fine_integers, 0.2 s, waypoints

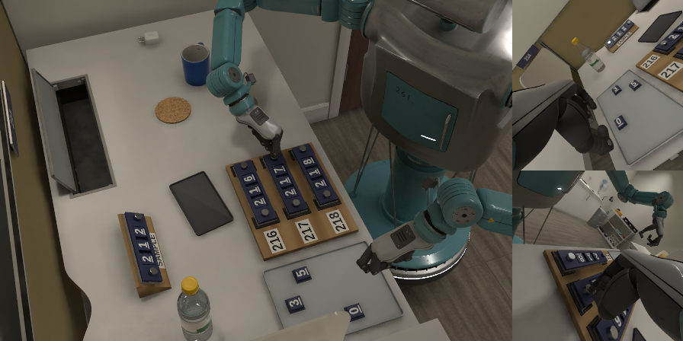R 454 -225 55, 0 18 -98, 0 98 18, 0, tips 21 44 80, 17 48 125, 7 44 75. L 600 188 158, 0 0 -100, -87 49 0, 22, tips 16 -21 107, 16 -73 108, 7 -44 74. Base. Camera 1214 386 1228, -46 -40 -79, -66 75 0
45416,-22523,5489,-73,31259,2886,0,2086,4412,8035,1714,4804,12461,654,4358,7473,59966,18838,15802,-15778,27146,-40,2239,1621,-2070,10699,1650,-7257,10793,660,-4362,7403,0,0,0

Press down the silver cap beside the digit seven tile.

45318,-22887,3887,-53,31310,2633,0,2147,4434,8021,1702,4780,12471,657,4357,7462,60034,18789,15827,-15842,27129,15,2235,1626,-2079,10696,1619,-7170,10782,662,-4361,7327,-6,24,0
